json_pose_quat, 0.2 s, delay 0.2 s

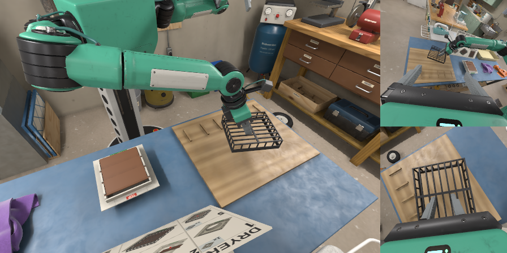R 719 40 999, 29 35 -89, 76 -64 -1, 38. L 454 282 1275, 63 -59 -50, -58 -79 21, 110. Camera 878 -409 1430, -48 52 -71, 73 68 1
{"right": {"position": [0.719, 0.040, 0.999], "rotation": [0.102, -0.882, -0.409, -0.212], "gripper": 0.038}, "left": {"position": [0.454, 0.282, 1.275], "rotation": [0.239, 0.839, -0.219, 0.436], "gripper": 0.110}}

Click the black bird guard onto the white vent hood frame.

{"right": {"position": [0.664, -0.046, 1.000], "rotation": [0.074, -0.935, -0.274, -0.214], "gripper": 0.000}, "left": {"rotation": [0.238, 0.839, -0.220, 0.436]}}
